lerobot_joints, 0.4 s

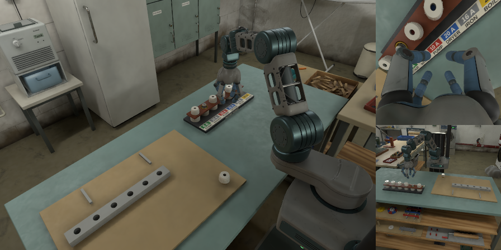R joints -7 34 33 83 0 65 150, 622 -184 120, 0 0 -100, -100 -5 0, 53, tips 0 -37 158, 36 0 158, 0 36 157, -36 0 157. Torso joints 578. Base. Camera 51 634 771, 56 -53 -64, -72 -69 -4
{"j1.pos": -7.3, "j2.pos": 34.5, "j3.pos": 32.6, "j4.pos": 82.6, "j5.pos": 0.3, "j6.pos": 64.8, "j7.pos": 149.9, "grip.pos": 33, "thumb_x.pos": 0.0, "thumb_y.pos": -36.5, "thumb_z.pos": 157.6, "index_x.pos": 36.3, "index_y.pos": 0.0, "index_z.pos": 157.9, "middle_x.pos": 0.0, "middle_y.pos": 35.8, "middle_z.pos": 157.4, "ring_x.pos": -35.9, "ring_y.pos": 0.0, "ring_z.pos": 157.1, "t1.pos": 578.1, "forward.pos": 0.0, "left.pos": 0.0, "turn_left.pos": 0.0}

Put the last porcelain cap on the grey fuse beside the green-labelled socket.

{"j1.pos": -13.1, "j2.pos": 36.6, "j3.pos": 17.8, "j4.pos": 101.7, "j5.pos": 0.0, "j6.pos": 60.5, "j7.pos": 125.9, "grip.pos": 45, "thumb_x.pos": 0.0, "thumb_y.pos": -45.4, "thumb_z.pos": 157.5, "index_x.pos": 45.7, "index_y.pos": 0.0, "index_z.pos": 157.8, "middle_x.pos": 0.0, "middle_y.pos": 45.1, "middle_z.pos": 157.3, "ring_x.pos": -45.3, "ring_y.pos": 0.0, "ring_z.pos": 157.0, "t1.pos": 578.1, "forward.pos": 0.1, "left.pos": 0.0, "turn_left.pos": 0.0}
